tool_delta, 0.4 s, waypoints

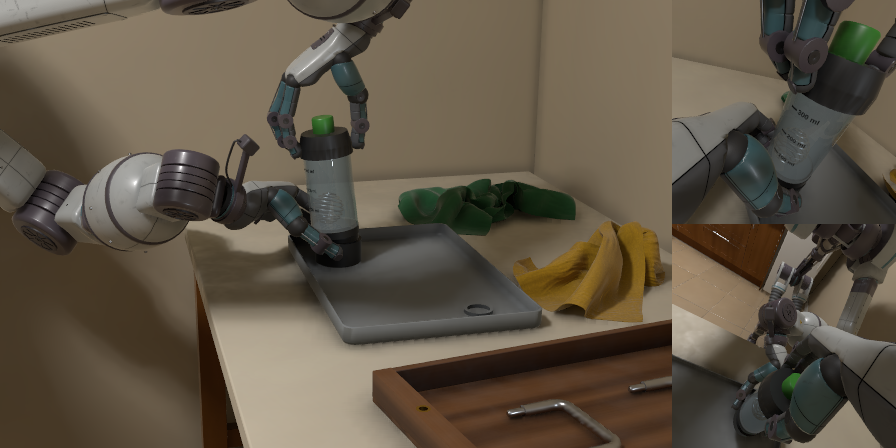R -17 309 1459, 10 99 1, -99 10 -10, 69, tips 22 13 153, 30 102 155, 6 102 154. L -5 463 1463, 81 58 -7, -8 -1 -100, 62, tips 21 -16 153, 30 -98 155, 6 -99 155. Camera 498, 0 29 96, 100 0 0

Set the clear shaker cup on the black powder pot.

R499492503499500500485t503537494i499475497m500488498 L501500499500500500485t504464493i499522496m500515497
